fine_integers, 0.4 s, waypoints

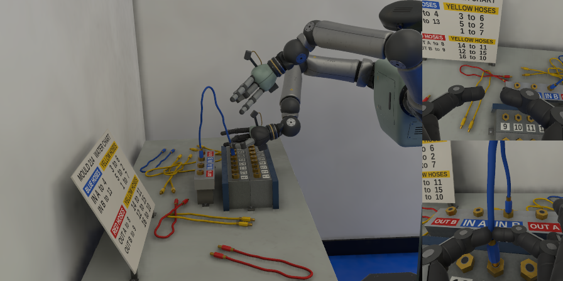R 694 13 162, 97 16 -20, 17 -99 0, 0, tips 0 -10 130, 23 78 145, 0 6 131, -23 78 145. L 677 249 382, 82 0 -58, 0 -100 0, 16, tips 0 18 129, 23 -102 129, 0 -16 131, -23 -101 131. Base. Camera 713 1766 726, 3 -95 -30, -100 -1 -5
69395,1267,16170,-23475,-1976,-19149,0,0,-966,12951,2303,7802,14473,0,641,13114,-2303,7781,14544,67749,24926,38239,27877,35,14424,1627,0,1759,12865,2303,-10241,12910,0,-1638,13053,-2303,-10080,13085,0,0,0

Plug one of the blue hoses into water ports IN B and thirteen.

68739,986,15322,-23539,-2062,-19113,58,0,909,11470,2303,7813,14465,0,-2138,10738,-2303,7771,14552,67802,24893,38221,27880,34,14419,1702,0,1788,12876,2303,-10268,12886,0,-1691,13062,-2303,-10314,12857,-13,6,5
